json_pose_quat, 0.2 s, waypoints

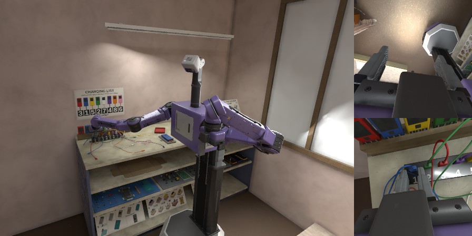R 545 -704 67, 2 -64 -76, -100 0 -2, 21. L 308 462 350, 0 0 -100, 0 -100 0, 94. Base. Camera 827 1034 753, -50 -81 -30, -85 52 4
{"right": {"position": [0.545, -0.704, 0.067], "rotation": [0.235, 0.660, -0.668, 0.251], "gripper": 0.021}, "left": {"position": [0.308, 0.462, 0.350], "rotation": [0.000, -1.000, 0.000, 0.000], "gripper": 0.094}, "base": [0.000, 0.000, 0.000]}

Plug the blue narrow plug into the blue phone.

{"right": {"position": [0.546, -0.682, 0.092], "rotation": [0.223, 0.658, -0.674, 0.251]}, "left": {"position": [0.308, 0.463, 0.349]}}
